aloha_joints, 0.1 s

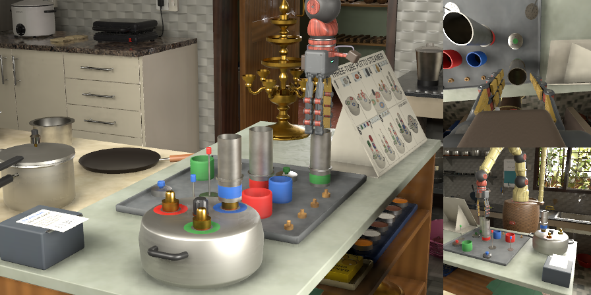R joints 10 10 36 96 0 39 -11, 542 -86 160, -1 0 -100, 1 -100 0, 64. Torso joints 307. Base. Camera -153 1505 571, 50 -82 -26, -85 -52 -1
[0.169, 0.170, 0.622, 1.675, 0.003, 0.680, -0.184, 0.49, 0.307, 0.000, 0.000, 0.000]

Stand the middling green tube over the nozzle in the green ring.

[0.169, 0.205, 0.650, 1.668, 0.003, 0.621, -0.185, 0.49, 0.307, 0.000, 0.000, 0.000]
